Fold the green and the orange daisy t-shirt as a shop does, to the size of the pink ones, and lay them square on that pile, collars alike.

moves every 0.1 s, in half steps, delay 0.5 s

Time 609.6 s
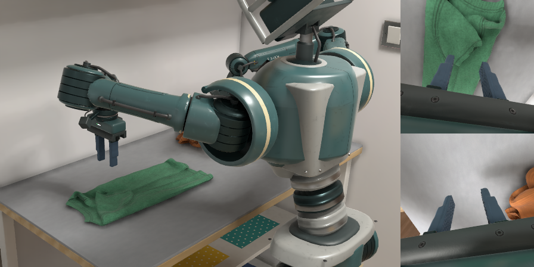C522 R534664667500600500426500568044e606591675 L443664598500600500426500568043e443588526

hold
L498500499
hold
hold
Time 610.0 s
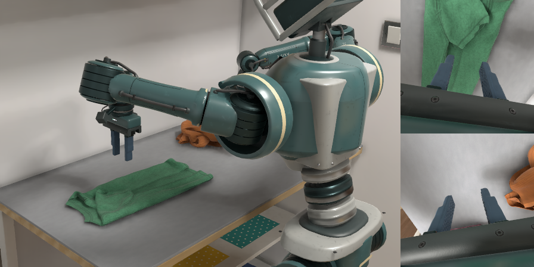C522 R542664676500600500426500568044e615591684 L451664607500600500427500568043e451588535

hold
R494502493499506502500 L506502507500506500500
R488504486498512504500 L510506513500512500503
R487506484499516506500 L512506518500518500500
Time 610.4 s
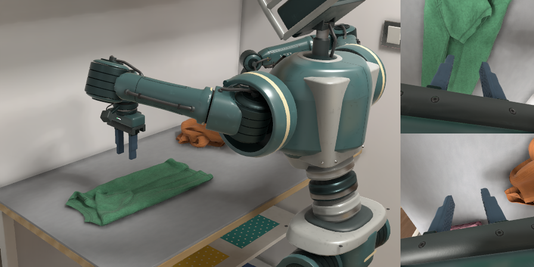C522 R544664678500600500426500568044e616591685 L453664609500600500427500568043e453588537

R486508481499520506500 L514506519499520502500
R484508478499522508500 L516508522499520502500
R482508477499522508500 L518508525500522500500
R482508477499524508500 L519508526498524499500
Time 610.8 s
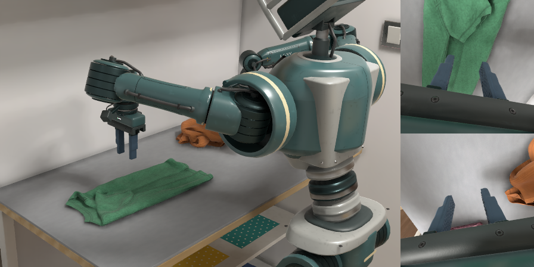C522 R543664677499600500429499570044e616592685 L454664610500600500429500570043e453588537

R481508474499524508500 L519510526497526501500
R477510473498526510500 L520510528499526502500
R477510473498528510500 L521510531500528500500e511500531
R478510471498528510500 L523510532500530500500
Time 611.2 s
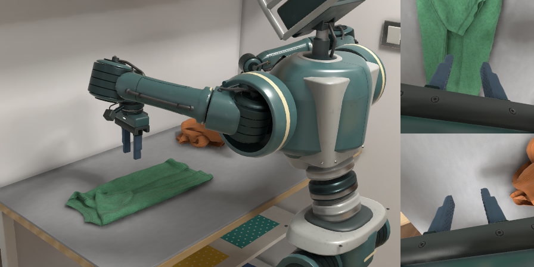C522 R540665673494600500440496580044e615592686 L457665614499600500440500580046e454589542

R476510470498530510500 L523510532499530502500
R476510470498530510500 L523512532499530502500
R476510470498530510503e476502500 L523512532500530500500
R476510470498532510500e471502501 L525512533500532500500
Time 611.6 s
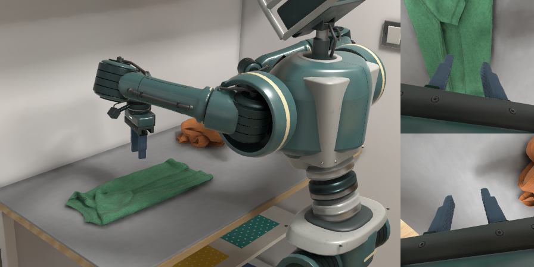C522 R535668667487599501457494590044e612594686 L461667620499600499456501590046e455591549

R474510469498532510500e471508501 L525512533499532502500
R474512469497532512500e468508499 L524510534499532502500
R477514468498532510500e466514498 L522512534498532499503
R476510470500532511500 L524510534500530500500
